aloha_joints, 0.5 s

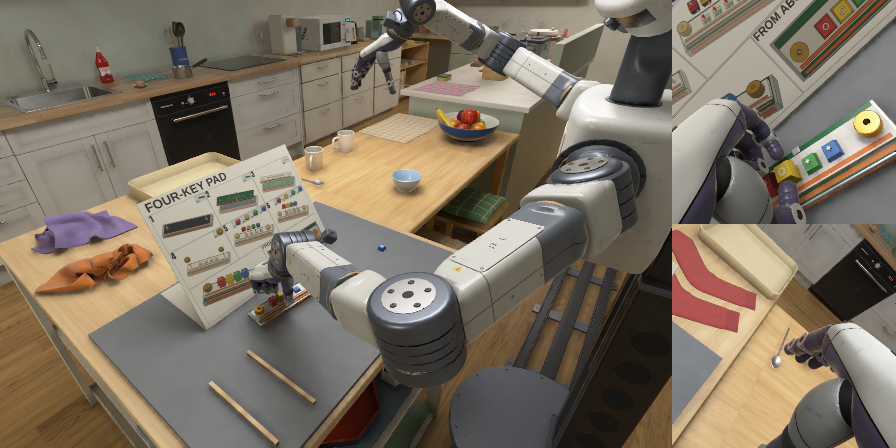R joints 109 29 -76 86 -106 93 -125, 616 -108 402, 0 0 -100, 100 0 0, 96, tips 15 -12 123, 21 106 124, 4 106 125, -13 107 122, -28 104 102. L joints 65 69 -82 96 67 -41 21, 580 373 36, 0 0 -100, -97 23 0, 11, tips 17 -29 107, 17 -65 108, 7 -44 70, -10 -41 60, -22 -40 55. Torso joints 625. Base. Camera 99 828 633, 49 -70 -53, -83 -56 -3
[1.142, 1.210, -1.425, 1.673, 1.177, -0.714, 0.358, 0.12, 0.017, -0.029, 0.107, 0.017, -0.065, 0.108, 0.007, -0.044, 0.070, -0.010, -0.041, 0.060, -0.022, -0.040, 0.055, 1.894, 0.509, -1.334, 1.510, -1.856, 1.626, -2.182, 1.00, 0.015, -0.012, 0.123, 0.021, 0.106, 0.124, 0.004, 0.106, 0.125, -0.013, 0.107, 0.122, -0.028, 0.104, 0.102, 0.625, 0.000, 0.000, 0.000]

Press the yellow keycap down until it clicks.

[1.185, 1.251, -1.455, 1.725, 1.188, -0.725, 0.371, 0.12, 0.017, -0.029, 0.106, 0.018, -0.065, 0.108, 0.006, -0.044, 0.074, -0.010, -0.041, 0.065, -0.021, -0.040, 0.058, 1.894, 0.508, -1.335, 1.509, -1.856, 1.626, -2.182, 1.00, 0.015, -0.012, 0.123, 0.021, 0.106, 0.124, 0.004, 0.106, 0.125, -0.013, 0.107, 0.122, -0.028, 0.104, 0.102, 0.625, 0.000, 0.000, 0.000]
